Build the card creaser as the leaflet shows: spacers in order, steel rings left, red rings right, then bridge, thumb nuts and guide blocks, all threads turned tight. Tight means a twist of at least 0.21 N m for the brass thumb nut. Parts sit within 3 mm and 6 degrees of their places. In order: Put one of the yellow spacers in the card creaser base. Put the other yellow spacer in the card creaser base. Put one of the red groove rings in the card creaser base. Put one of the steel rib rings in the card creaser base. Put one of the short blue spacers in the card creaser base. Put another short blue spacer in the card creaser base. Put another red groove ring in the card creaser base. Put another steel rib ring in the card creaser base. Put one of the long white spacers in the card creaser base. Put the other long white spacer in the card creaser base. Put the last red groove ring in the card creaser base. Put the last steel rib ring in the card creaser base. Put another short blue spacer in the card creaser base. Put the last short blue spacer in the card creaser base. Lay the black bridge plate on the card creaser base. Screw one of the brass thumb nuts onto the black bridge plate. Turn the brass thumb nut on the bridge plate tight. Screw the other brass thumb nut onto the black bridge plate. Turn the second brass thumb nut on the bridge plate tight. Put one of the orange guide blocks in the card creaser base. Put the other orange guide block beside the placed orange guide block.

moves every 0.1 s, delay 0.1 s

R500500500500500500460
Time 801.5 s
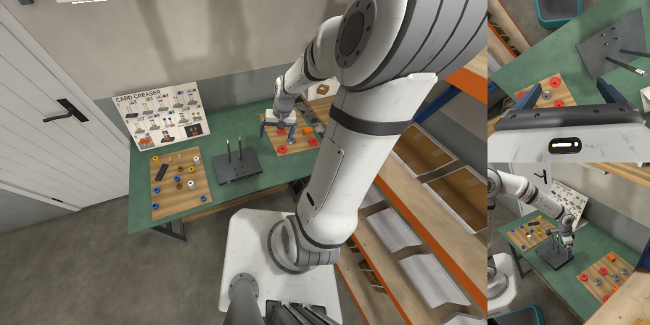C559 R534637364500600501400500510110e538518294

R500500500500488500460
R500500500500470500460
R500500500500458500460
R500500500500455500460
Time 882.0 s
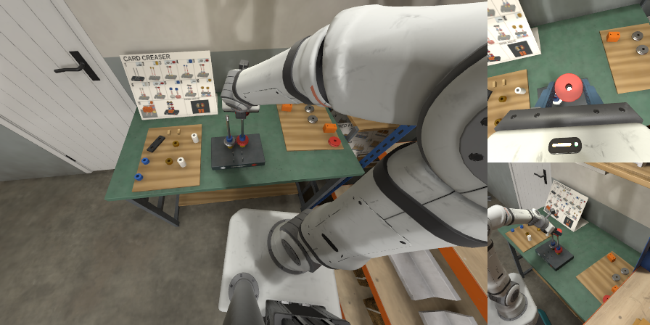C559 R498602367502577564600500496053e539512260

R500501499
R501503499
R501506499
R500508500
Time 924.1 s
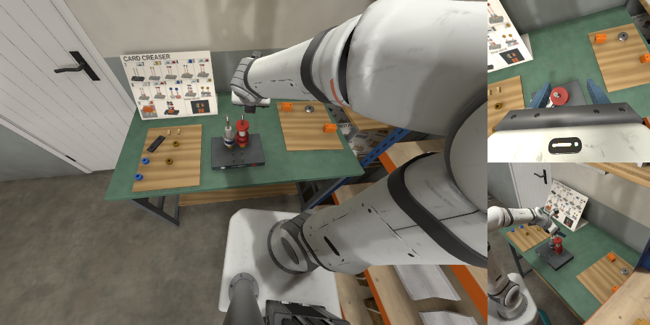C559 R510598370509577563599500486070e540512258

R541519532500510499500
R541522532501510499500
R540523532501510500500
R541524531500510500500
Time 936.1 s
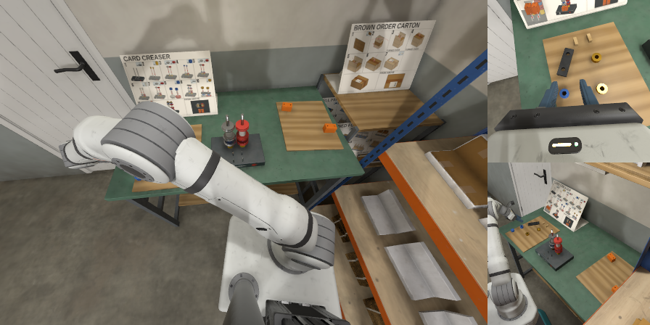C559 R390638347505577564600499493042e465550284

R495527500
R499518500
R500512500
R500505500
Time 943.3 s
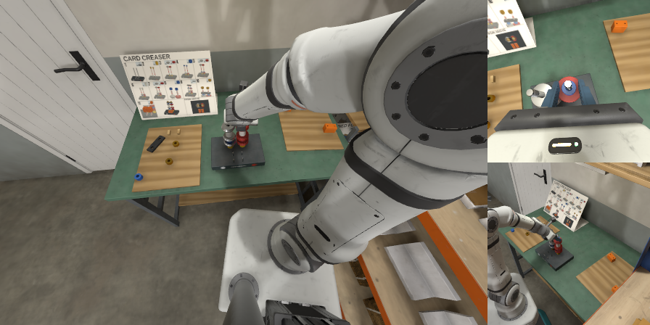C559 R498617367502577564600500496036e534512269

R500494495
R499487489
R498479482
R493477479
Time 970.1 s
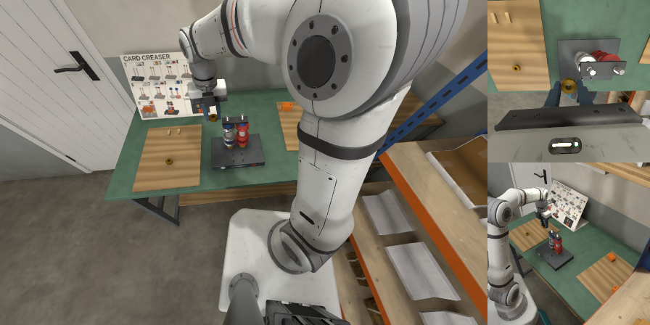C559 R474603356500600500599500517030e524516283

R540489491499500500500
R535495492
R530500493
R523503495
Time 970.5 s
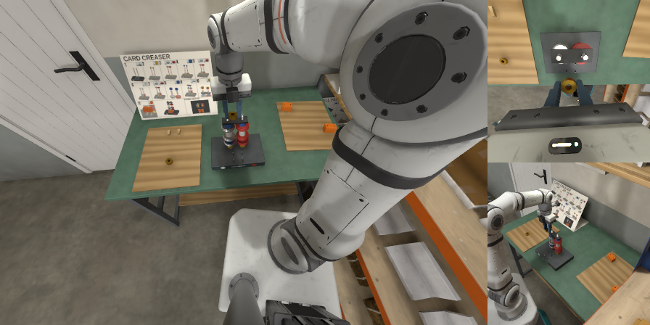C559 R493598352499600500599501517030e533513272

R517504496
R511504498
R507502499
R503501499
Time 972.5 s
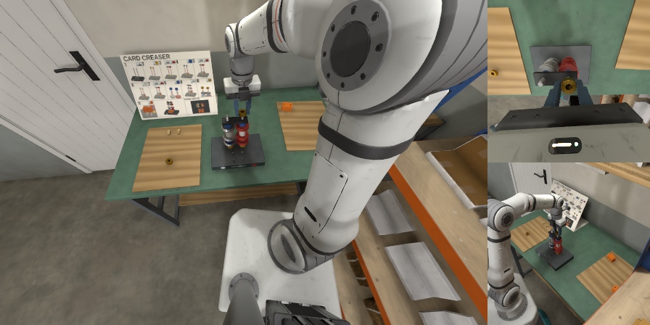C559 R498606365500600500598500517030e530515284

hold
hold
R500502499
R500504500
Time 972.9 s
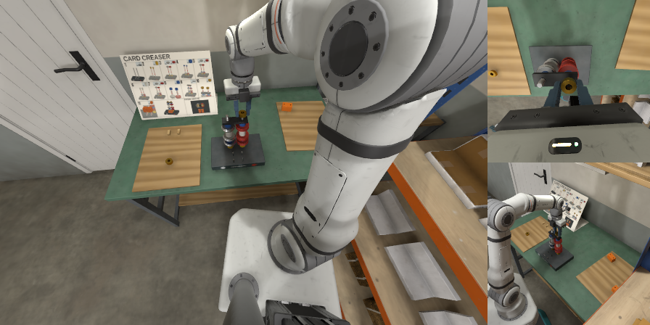C559 R498607365500600500598500517030e530515284

R499505500
R500505500500504500500
R500503500500523500500
R500501500500544500500
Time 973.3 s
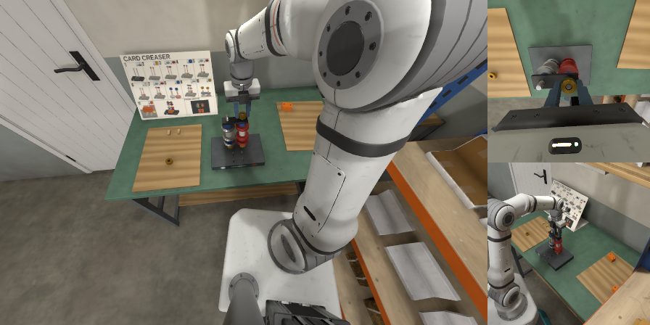C559 R498608365500600500599500511030e529516285

R500502500500554500500
R500502500500555500500
R500501500500555500500
R500501500500556499500
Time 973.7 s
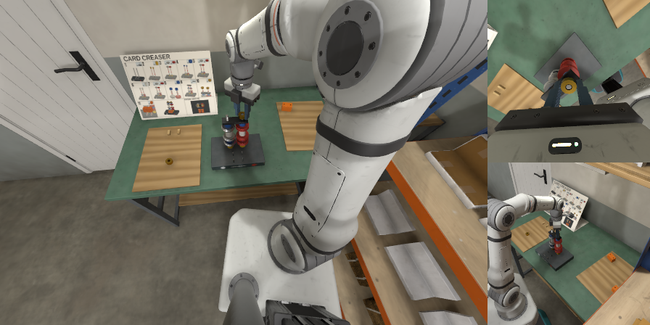C559 R498608365500600500578500437030e529516285

R500501500500556499500
R500501500500556500500
R500501500500556500500
R500501500500556500500
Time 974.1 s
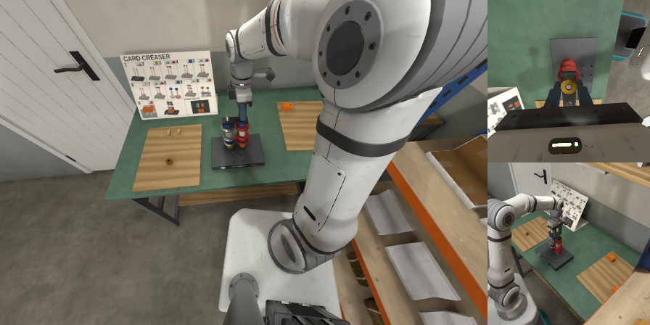C559 R498609365500600500495500400030e529516285

R500501500500556500500
R500501500500556499500
R500501500500556499500
R500501500500556500500
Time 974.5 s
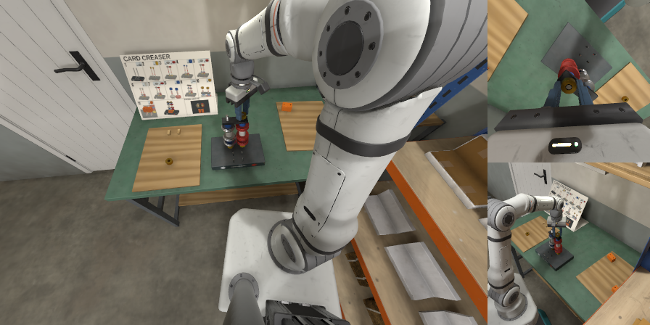C559 R498609365500600500423500437030e529516285

R500501500500556500500
R500501500500556499500
R500501500500556499500
R500501500500556499500
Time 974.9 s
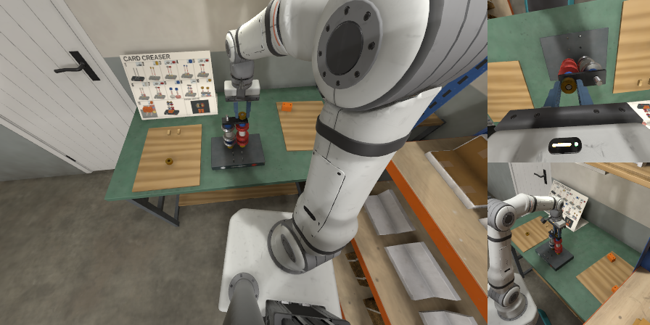C559 R498609365500600500400500505030e529516285

R500501500500556500500
R500501500500556500500
R500501500500556499500
R500501500500555499500
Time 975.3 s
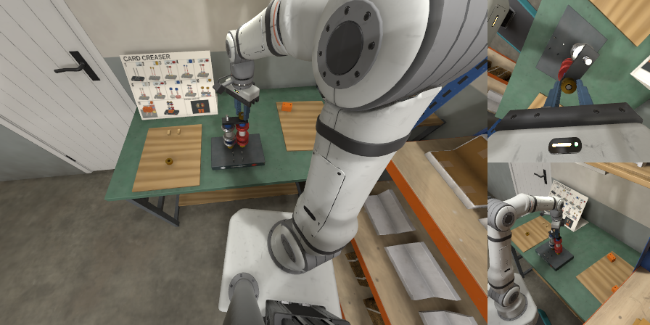C559 R498609365500600500445500584030e529516285

R500501500500555499500
R500501500500556500500
R500501500500556500500
R500501500500556499500
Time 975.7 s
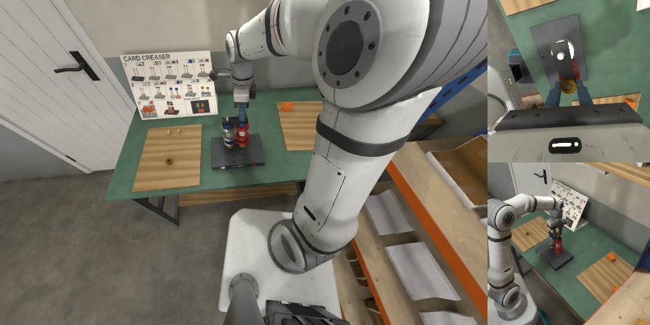C559 R498609365500600500514500599030e529516285

R500501500500556499500
R500501500500552500500
R500501500500533500500
hold
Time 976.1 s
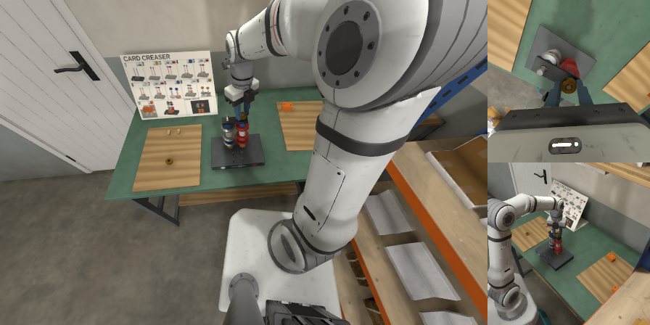C559 R498609365500600500581500559030e529516285

hold
R500501500500501500500
hold
hold
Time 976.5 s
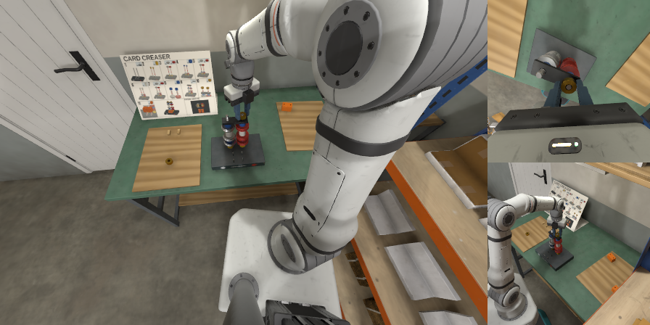C559 R498609365500600500582500557030e529516285

R500500500500500500511
R500500500500496500500
R500500500500477500500
R500500500500456500500
R500499499500447500500
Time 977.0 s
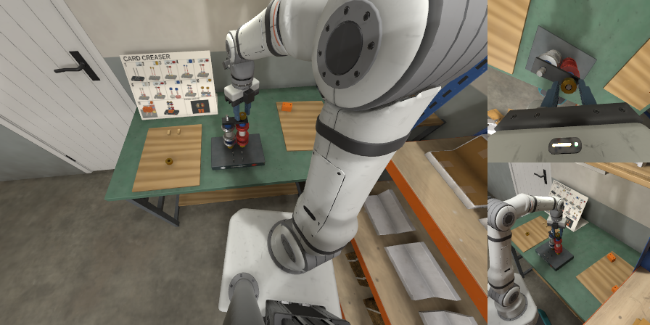C559 R498609365500600500573500569041e529516285

R500499499500445500500
R500500500500445501500
R500500501500445501500
R500500500500445500500
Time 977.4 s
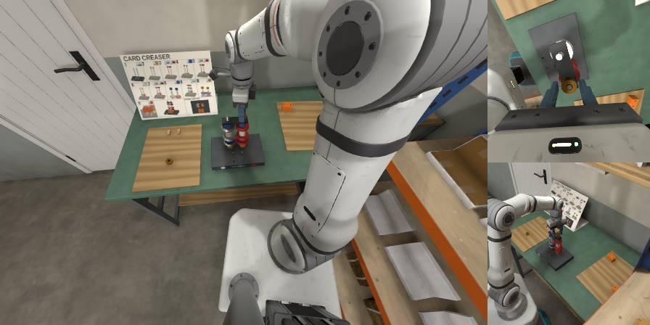C559 R498609365500600500499500600041e529516285

R500500500500445500500
R500500500499445500500
R500500500499445500500
R500500500500445500500
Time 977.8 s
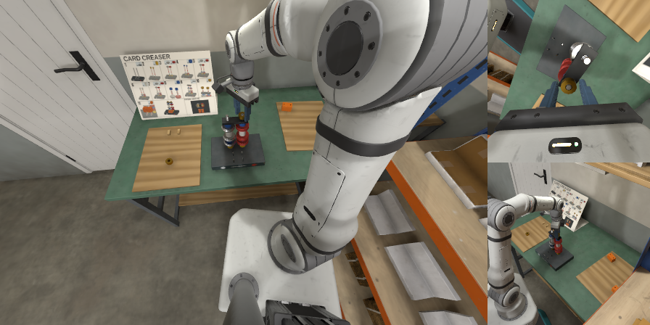C559 R498609365500600500419500558041e529516285

R500499499500445501500
R500499500500445501500
R500500500500445500500
R500500500500445500500
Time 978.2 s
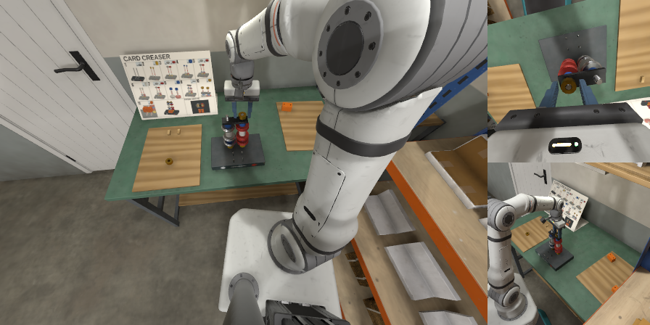C559 R498609365500600500402500479041e529516285

R500500500500445500500
R501500500500445500500
R500500500500445500500
R500500500500445500500
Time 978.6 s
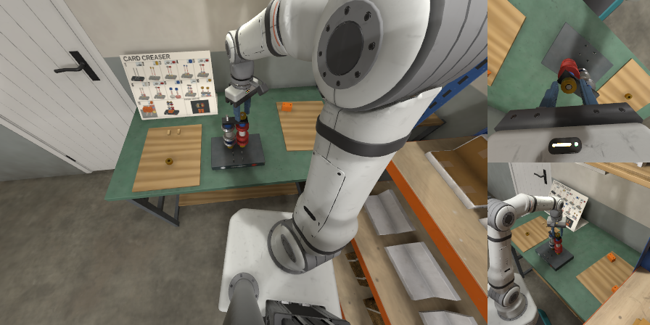C559 R498609365500600500441500419041e529516285

R500500500499445500500
R500500500499445500500
R500500500500445501500
R500499499500445501500
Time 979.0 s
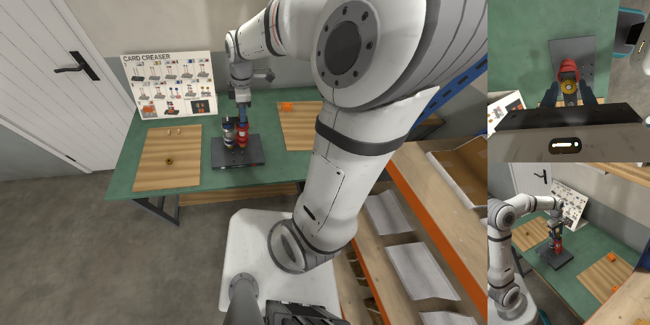C559 R498609365500600500530500405041e529516285

R500499499500445500500
R500500500500444500500
R500500500500444501500
R500500500500445501500
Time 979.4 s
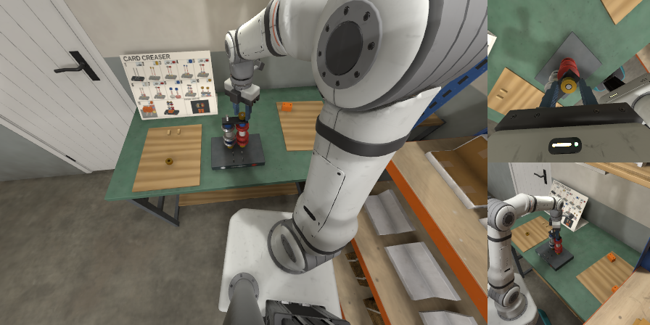C559 R498609365500600500586500450041e529516285

R500500500500449500460
R500500500500468500500
R500501500500493500500
R500501500500522500500
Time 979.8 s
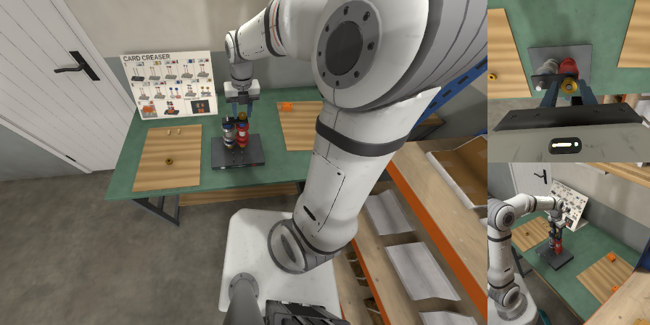C559 R498609365500600500599500516040e529516285

R500500500500544500500
R500500500500553500500
R500500500500555500500
R500500500500555499500
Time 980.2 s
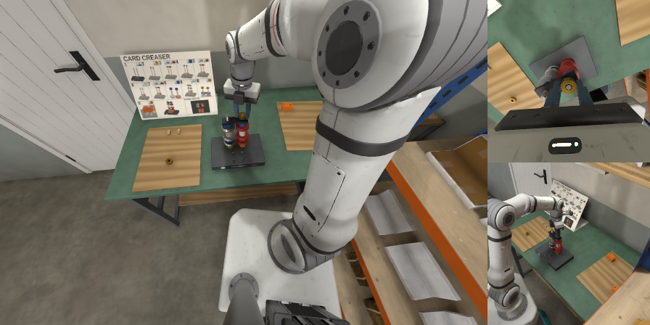C559 R498609365500600500589500454030e529516285

R500500500500555499500
R500500500500555499500
R500500500500556499500
R500500500500556499500
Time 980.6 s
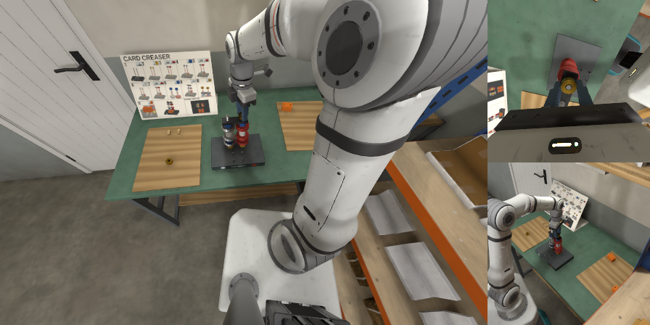C559 R498609365500600500526500403030e529516285

R500500500500555500500
R500500500500555500500
R500500500500555499500
R500500500500555499500
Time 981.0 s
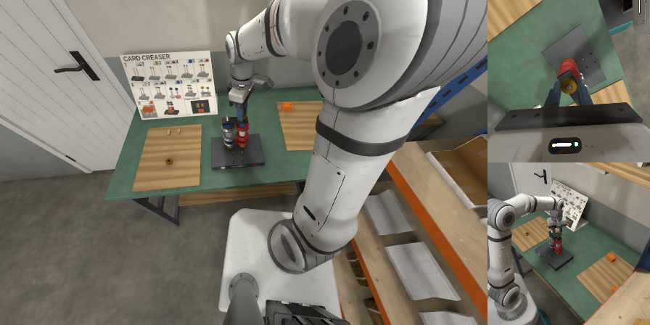C559 R498609365500600500454500411030e529516285

R500500499500555500500
R500500499501555500500
R500500499500555499500
R500500499500555499500
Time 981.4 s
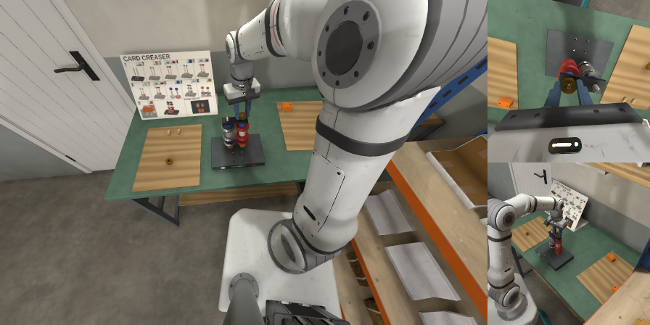C559 R498609365500600500401500484030e529516285

R500500499500555499500
R500500499500555500500
R500500499500556500500
R500500499500556499500
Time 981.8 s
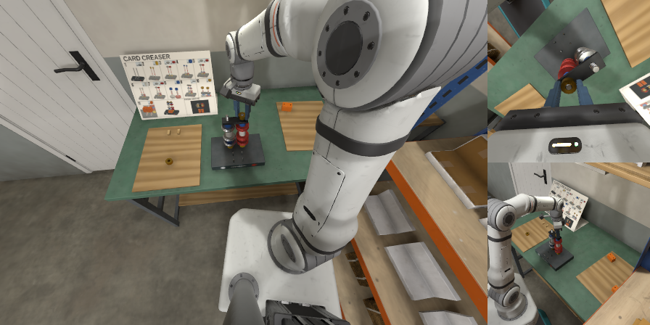C559 R498609365500600500416500554030e529516285

R500500499500555499500
R500500499500555500500
R500500500500555500500
R500500500500555500500
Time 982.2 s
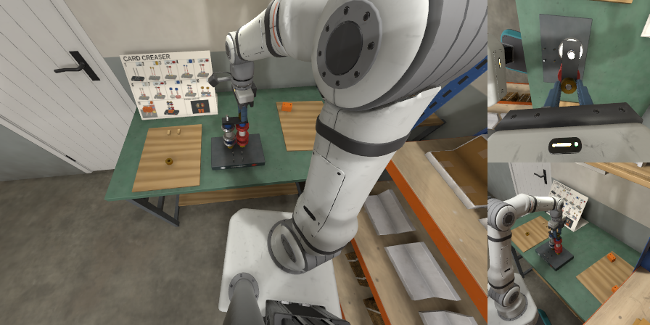C559 R498609365500600500484500599030e529516285

R500500500500555500500
R500500500500555499500
R500500500500551499500
R500500500500532500500
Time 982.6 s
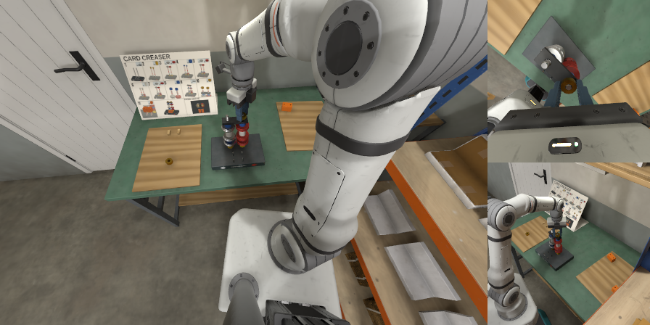C559 R498609365500600500562500578030e529516285

R500500500500512500500
hold
hold
R500499500500500500511
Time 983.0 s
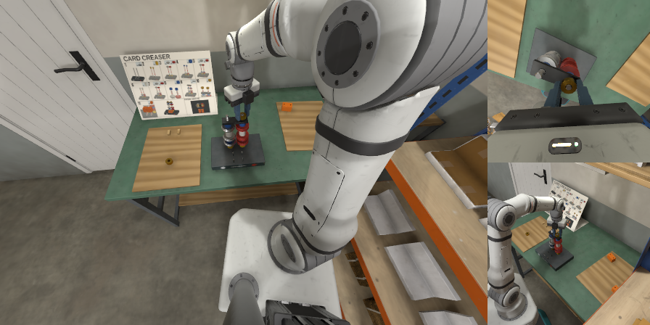C559 R498609365500600500582500557030e529516285

R500499500500496500500
R500499500500476500500
R500499500500456500500
R500500500500447500500
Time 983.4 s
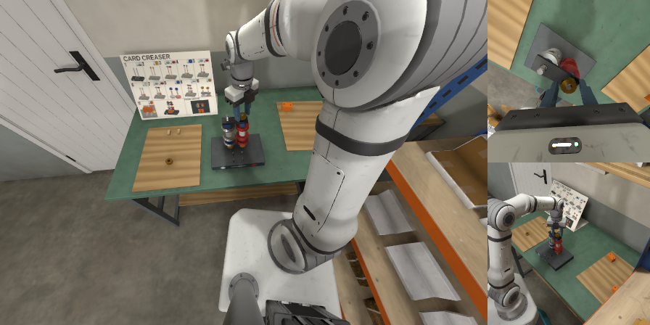C559 R498609365500600500558500582041e529516285

R500500500500445501500
R500500500500445501500
R500500500500445500500
R500500499500445500500
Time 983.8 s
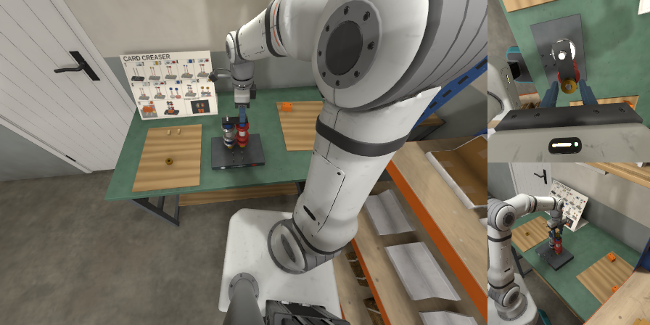C559 R498609365500600500489500599041e529516285

R500500500499445500500
R500499500499445500500
R500500500500445501500
R500500500500445501500
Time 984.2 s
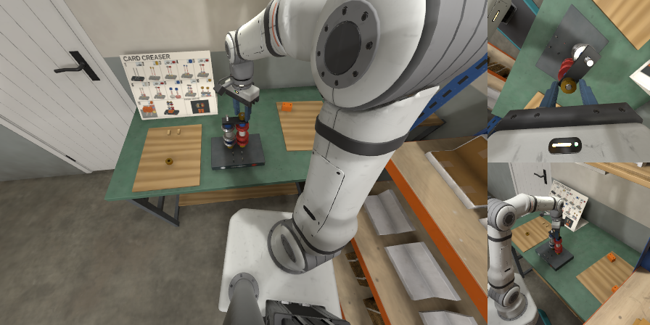C559 R498609365500600500419500558041e529516285

R500499500500445500500
R500500500500445500500
R500500500500445500500
R500500500500445500500
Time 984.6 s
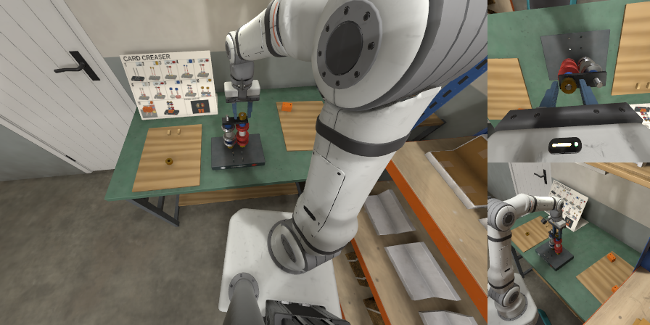C559 R498609365500600500402500479041e529516285

R500500500499445500500
R500500500499445500500
R500499500500445501500
R500500499500444501500
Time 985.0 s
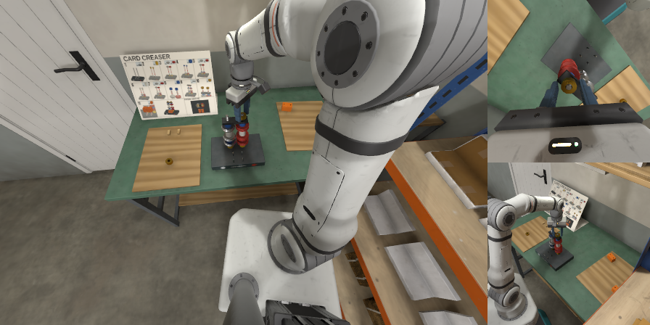C559 R498609365500600500459500409041e529516285

R500500499500445500500
R500500500500445500500
R500500500500445500500
R500499500500445501500
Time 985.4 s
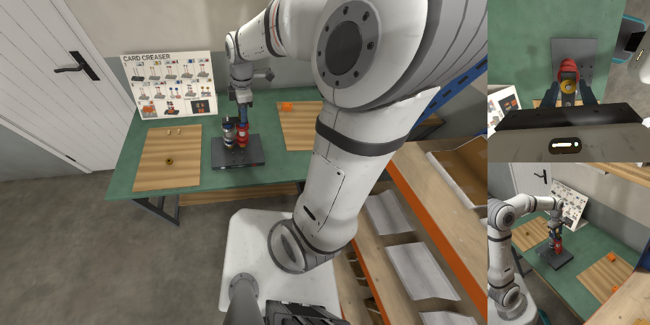C559 R498609365500600500531500405041e529516285

R500499500500445501500
R500500500500445500500
R500500500500445500500
R500500500500445500500
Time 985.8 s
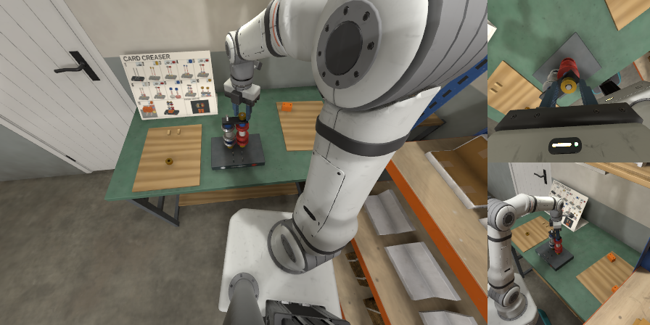C559 R498609365500600500591500459041e529516285

R501500500500449501460
R500500500500468501500
R500501500500492500500
R500501500500521499500
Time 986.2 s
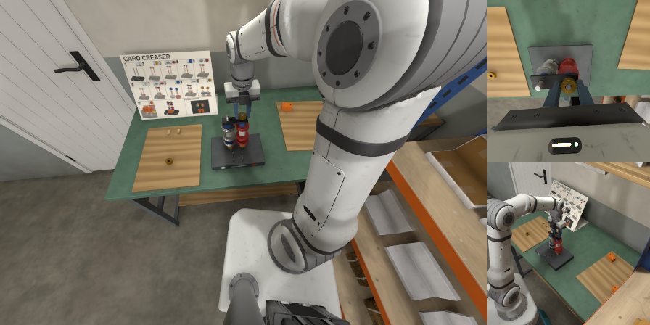C559 R498609365500600500599500517030e529516285

R500501500500544500500
R500501500500554500500
R500501500500556499500
R500501500500556499500
